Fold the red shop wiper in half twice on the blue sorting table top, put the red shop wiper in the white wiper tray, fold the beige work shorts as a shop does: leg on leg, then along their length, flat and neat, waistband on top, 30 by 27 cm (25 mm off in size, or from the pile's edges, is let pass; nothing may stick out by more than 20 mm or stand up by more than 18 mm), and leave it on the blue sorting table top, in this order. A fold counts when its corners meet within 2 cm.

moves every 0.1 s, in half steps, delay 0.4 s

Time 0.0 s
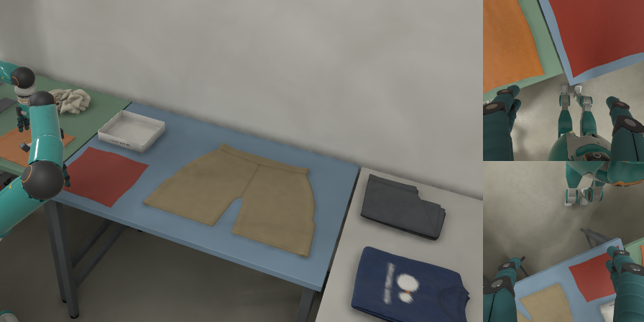C537 R379755556500600499427500569127t500425646i512574647m488574647e400704485 L340775628501600500573500431126t500575645i512426647m488426647e274729661

hold
R500494500e489488496 L500494500
R499482498e470460488 L500480500502500499500e505504503
R496464498502500499500e455434483 L499464498e508500504
R497452500e445420483 L499452498502500499500e507486499
R499444498502500499500e442418486 L499442498e506474495
R499446498502500499500e451428488 L499444498e501468492
R499454498e471442493 L499454498502500499500e498466491
R500460497e489452496 L500462500e496468488
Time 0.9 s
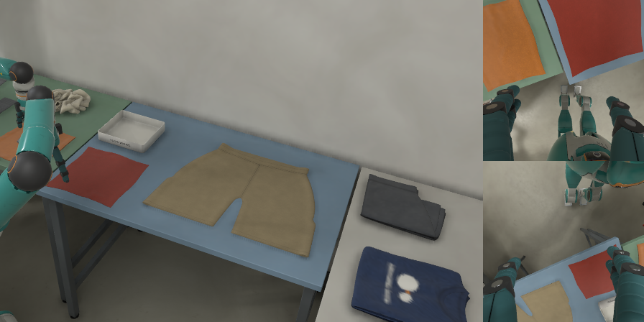C537 R378747556500600500428500569127t500425646i512574647m488574647e391692482 L340767628502600501572500431126t500575645i512426647m488426647e275727661

R499456498502500499500e495454497 L502456499e494462487
R500458500e496456498 L502458499e492460484
R500462500e501462502 L500462500e490464482
R501468502498500501500e505468503 L500470500e491470479
R505482503e504472507 L503484503498500501500e489476478
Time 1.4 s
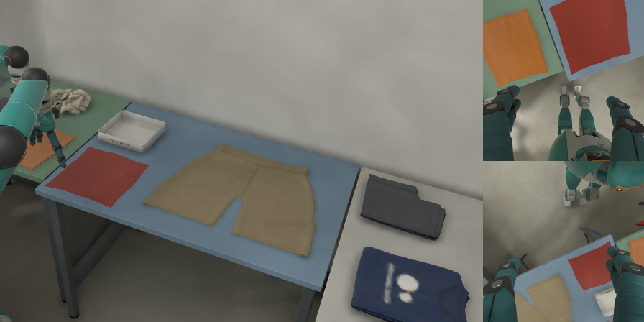C537 R378732556502600502427500569127t500425646i512574647m488574647e384675480 L339751627502600502573500431126t500575645i512426647m488426647e275718658

R507498505497500503500e506486511 L504502505497500503500e496496485
R504506505e508500509 L503510503497500503500
hold
hold
hold
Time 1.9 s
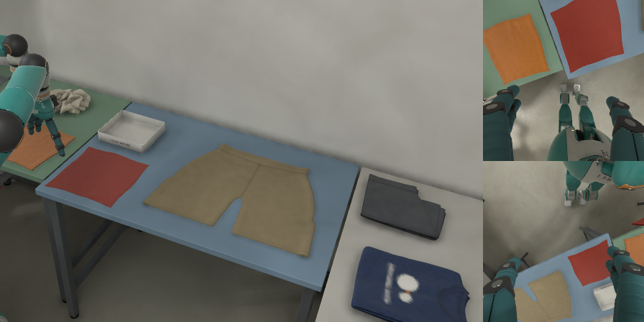C537 R378726556500600500427500569127t500425646i512574647m488574647e384667481 L340746628501600501573500431126t500575645i512426647m488426647e272710653

R499498498
B504497503
B513490509
B524483515
B533476521
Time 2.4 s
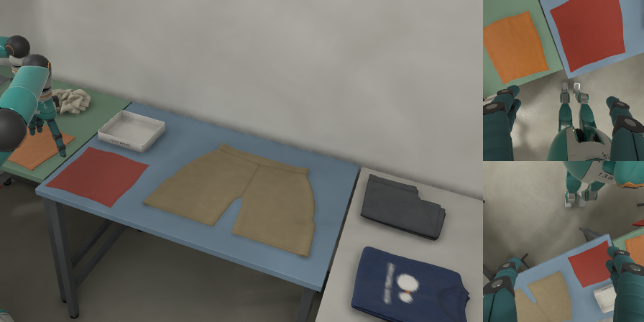C537 R379727557500600500427500569127t500425646i512574647m488574647e385668482 L340747628501600500573500431126t500575645i512426647m488426647e273712653

B539472525
B540472526
B536475523
B528480518
B518487512
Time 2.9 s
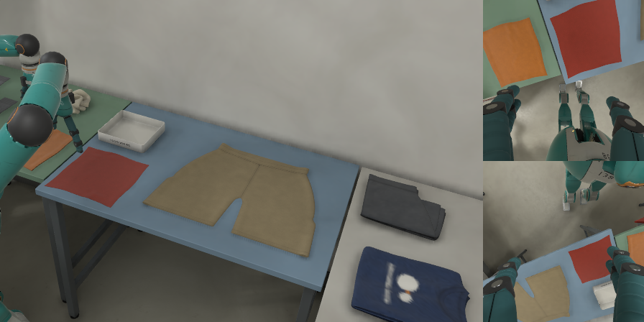C537 R394728565500600499423500564127t500425646i512574647m488574647e404668492 L350747634501600500577500436126t500575645i512426647m488426647e282712655

B507495505
B501499501
hold
B501499501
B503498502
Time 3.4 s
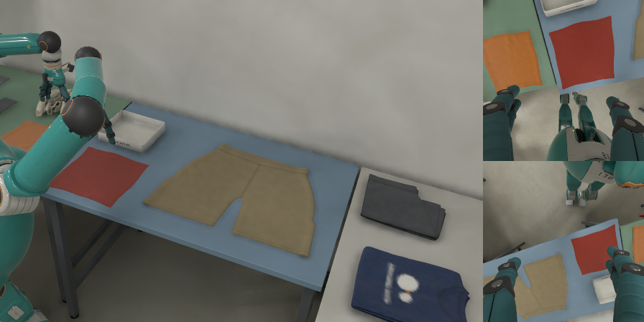C537 R408728575500600499419500559127t500425646i512574647m488574647e423668502 L361747641500600500580500441126t500575645i512426647m488426647e290712658

B504497503
B505497503
B505496503
B505496503
R502500499 B506496504
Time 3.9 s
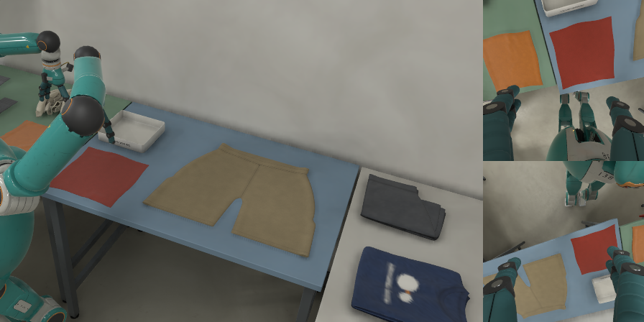C537 R408728576500600500419500559127t500425646i512574647m488574647e424668502 L361747641501600500581500441126t500575645i512426647m488426647e291712658

B507495504
B507495504
B507495505
B507494505
B508494505
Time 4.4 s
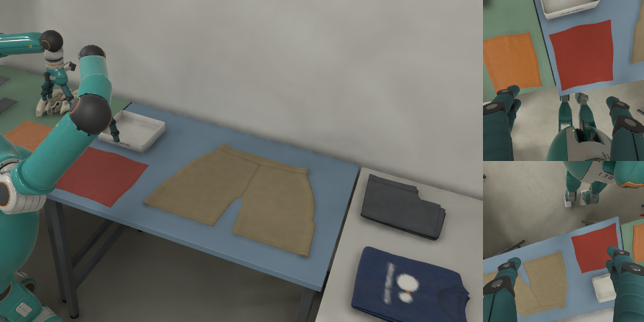C537 R411727578500600500418500558127t500425646i512574647m488574647e428668505 L363747643501600500582500442126t500575645i512426647m488426647e293712658

B508494505
B508494506
B508494506
B509494506
B509494505
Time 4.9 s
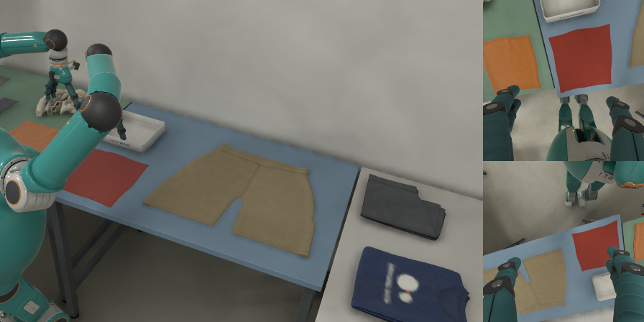C537 R416727581500600500417500556127t500425646i512574647m488574647e433668508 L366747645501600500583500444126t500575645i512426647m488426647e295712659

B508494505
B508494505
B508494506
B508494505
B508494505
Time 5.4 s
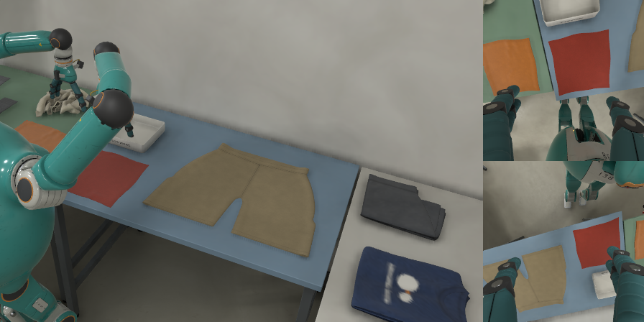C537 R420727585500600500416500554127t500425646i512574647m488574647e440668513 L369747648501600500584500445126t500575645i512426647m488426647e298712660

B507495505
B506495505
B506495504
B506496503
B505497503
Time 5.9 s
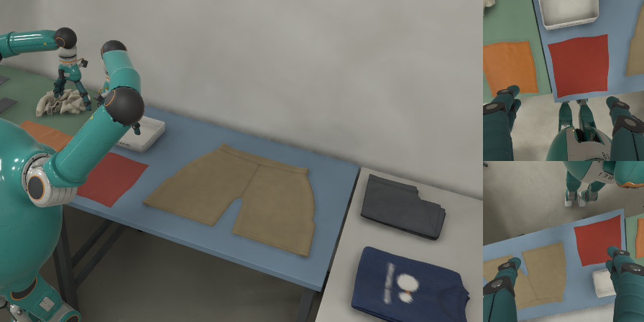C537 R424727588500600500415500553127t500425646i512574647m488574647e445668517 L372747651501600500585500447126t500575645i512426647m488426647e301712662

B504497503
B504497503
B503497502
B502498501
B502499501
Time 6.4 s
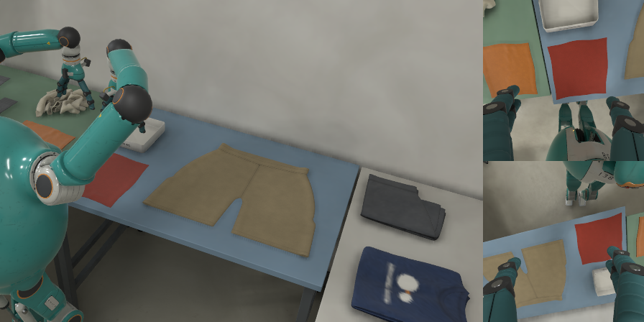C537 R427727591500600500414500551127t500425646i512574647m488574647e449668519 L374747652501600500586500448126t500575645i512426647m488426647e303712662

hold
hold
hold
hold
hold
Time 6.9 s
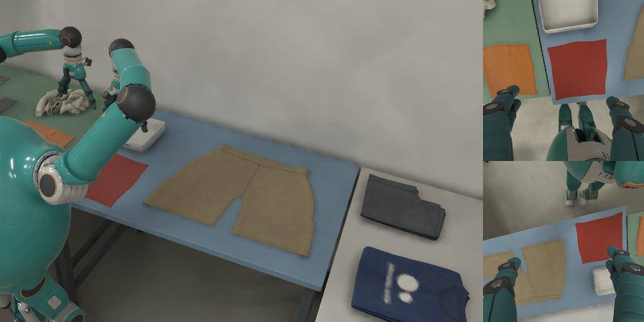C537 R428727592500600500414500551127t500425646i512574647m488574647e450668520 L374747653501600500586500449126t500575645i512426647m488426647e304712663

hold
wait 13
E502507
E507528
E514555
E519572
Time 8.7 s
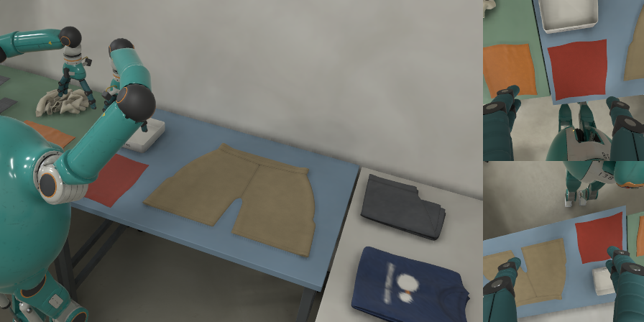C537 R428727592500600500414500551127t500425646i512574647m488574647e450668520 L374747653501600500586500449126t500575645i512426647m488426647e303712663

E518568
E512545
hold
hold
hold
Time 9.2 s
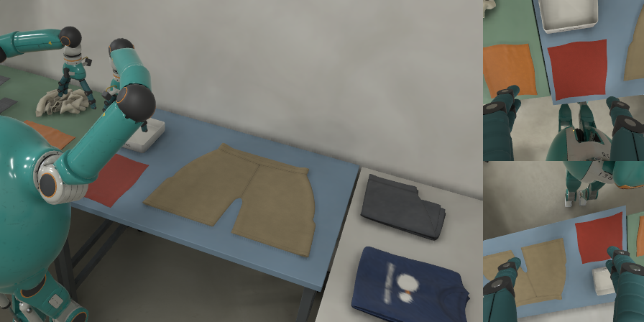C537 R428727592500600500414500551127t500425646i512574647m488574647e450668520 L374747653501600500586500449126t500575645i512426647m488426647e303712663

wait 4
R502500499
R504498499502500499500
R507494497
R513492495504498499500e499498486
R517490493506498498500e498498477
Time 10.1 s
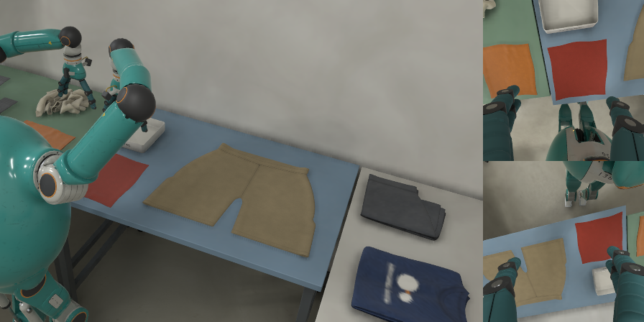C537 R428727592500600500414500551127t500425646i512574647m488574647e450668520 L374747653501600500586500449126t500575645i512426647m488426647e303712663

R518486491507496497500e499498475
R522486489507496497500e502502471
R525482488507496497500e500500468
R528486485507496497500e502504467
R528480485511494496500e501506459
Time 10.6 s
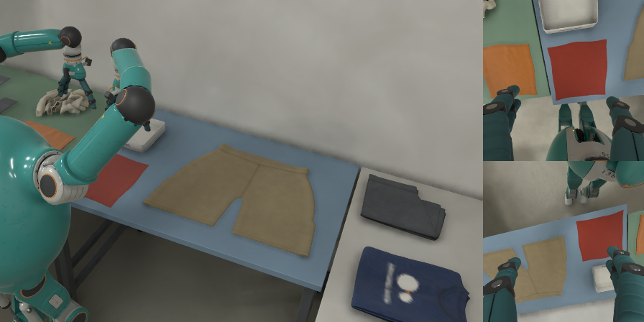C537 R431726591501600503413499550127t500425646i512574647m488574647e451668516 L374747653501600500586500449126t500575645i512426647m488426647e304712663

R529482482512492497500e505510457
R531482481512492497500e507512457
R533482481512492497500e506514455
R532486479512490497500e509520456
R529486480514486497500e510526455
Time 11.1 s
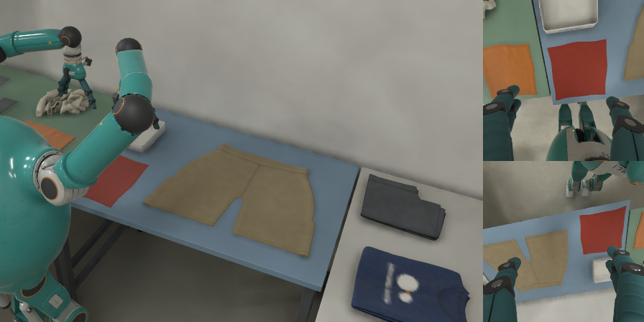C537 R440720587503599514411497545127t500425646i512574647m488574647e452670505 L374747653501600500586500449126t500575645i512426647m488426647e304712663

R527488481514484499500e511528457
R528492483514484499500e514532460
R524494484514482499500e518534463
R519500488514480499500e520536469
R517502493514478499500e522540474
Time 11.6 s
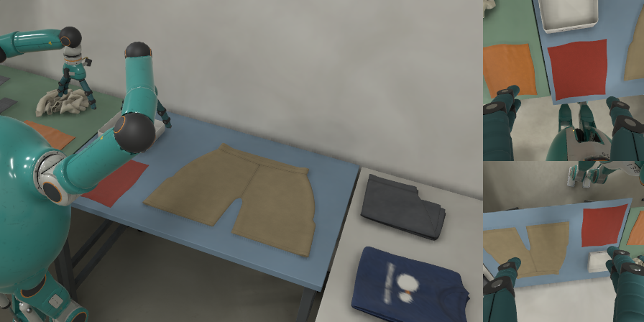C537 R447716582503597526406494535127t500425646i512574647m488574647e455676493 L374747653501600500586500449126t500575645i512426647m488426647e304712663

R512506497514474497500e525544482
R505508502514470497500e526544490
R501508508514468497500e528542495
R494510513513468495500e529540504
R487510516513466495500e530540510
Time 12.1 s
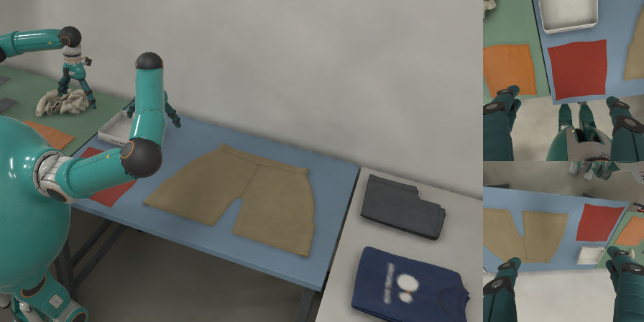C537 R453715579497592540402491515127t500425646i512574647m488574647e461687485 L374747653501600500586500449126t500575645i512426647m488426647e304712663

R481512523512462493500
R474510527512460491500e530532527
R470510529511460489500e528526534
R463506532513460489500e526520539
R457508532512456487500e526518544
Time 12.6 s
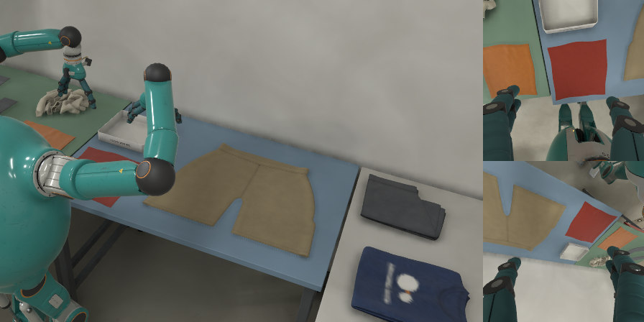C537 R451718583486586549402495482127t500425646i512574647m488574647e469698487 L374747653501600500586500449126t500575645i512426647m488426647e303712663

R456526536507444480500e527514563
R458552542504432471500e528514577
R460568541500426468500e526518582
R460572535501426470500e517514581
R457570528501426470500e512512579
